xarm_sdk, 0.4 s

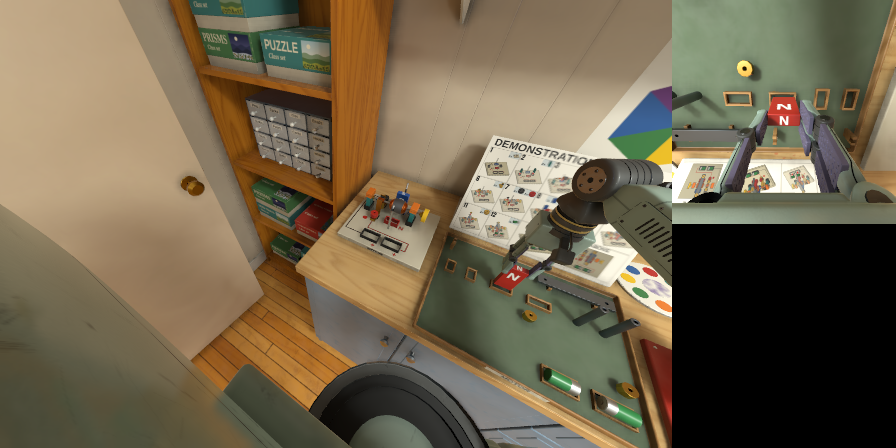R 704 -181 106, -1 0 -100, 0 100 0, 39. Base. Camera 225 41 560, 59 36 -72, 52 -85 0
arm.set_servo_cartesian([703.9, -180.8, 105.9, 179.9, -0.4, 179.9])
arm.set_gripper_position(279)
base.move(0.0, 0.0, 0.0)

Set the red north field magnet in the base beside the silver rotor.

arm.set_servo_cartesian([718.4, -103.5, 180.6, 179.9, -0.3, 179.9])
arm.set_gripper_position(199)
